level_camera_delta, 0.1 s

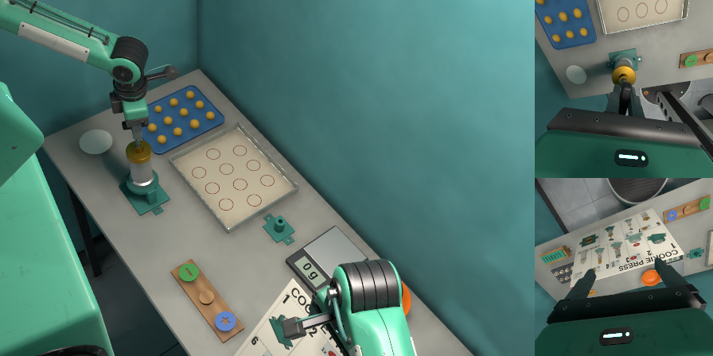R 190 884 333, 0 100 0, -49 0 87, 110. L -199 1029 876, 0 100 0, 31 0 -95, 15. Base. Camera 1281, 8 80 59, 100 -9 0

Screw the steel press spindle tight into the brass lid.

R500500500 L501500500500499500510 B500500500
